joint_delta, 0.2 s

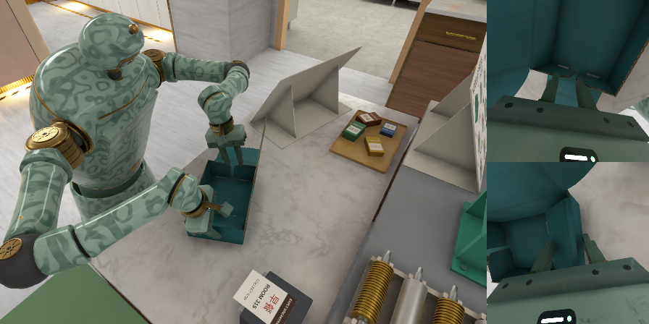R joints 119 60 -86 114 116 -86 69, 608 -226 56, 26 27 -93, 22 -95 -22, 53. L joints 116 12 -77 101 119 -123 47, 579 -12 78, 26 -5 -96, -96 -15 -25, 33. Torso joints 52. Base. Camera 799 -593 702, -22 67 -71, 95 31 0

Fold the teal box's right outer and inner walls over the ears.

R483509476587324510605489 L493499497499494501498501 B500500500
